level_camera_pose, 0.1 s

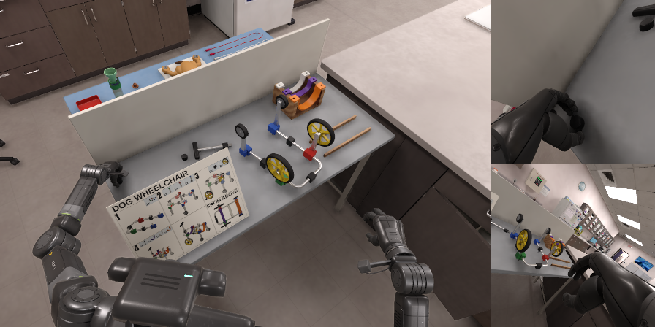R 399 855 399, 1 88 47, 1 -47 88, 33, tips 15 23 124, 24 71 126, 6 71 125, -10 41 66, -21 39 60. L -517 1159 751, 0 100 1, 8 1 -100, 39, tips 15 -20 125, 24 -73 125, 7 -74 126, -10 -40 66, -21 -39 59. Base. Camera 1179, 3 81 59, 100 -3 0
R600714350501588547501453588033t500500500i500500500m500500500r500500500l500500500 L371790438500600501508501400039t500500500i500500500m500500500r500500500l500500500 B500500500

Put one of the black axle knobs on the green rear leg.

Rt500500501r500500499 L371790438500600501508501400027t500493500i500505500m500506500
